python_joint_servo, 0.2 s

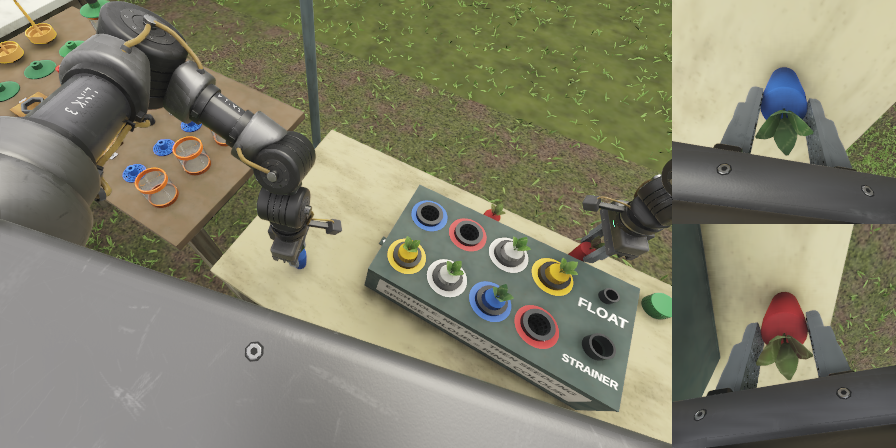R joints 82 36 -123 60 -53 12 27, 583 -436 57, 0 0 -100, 100 5 0, 39. L joints 80 25 -123 118 -59 -25 91, 367 194 57, 0 0 -100, -100 -4 0, 37. Torso joints 835. Base. Camera 112 20 727, 46 15 -87, 31 -95 0
right.servo_j([1.426, 0.636, -2.147, 1.049, -0.923, 0.209, 0.468])
right.gripper.move(0.039)
left.servo_j([1.398, 0.433, -2.155, 2.055, -1.038, -0.435, 1.591])
left.gripper.move(0.037)
torso.move(0.835)
base.move(0.000, 0.000, 0.000)

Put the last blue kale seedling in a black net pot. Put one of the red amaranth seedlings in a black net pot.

right.servo_j([1.429, 0.636, -2.147, 1.049, -0.927, 0.210, 0.467])
right.gripper.move(0.036)
left.servo_j([1.400, 0.432, -2.154, 2.054, -1.039, -0.430, 1.592])
left.gripper.move(0.034)
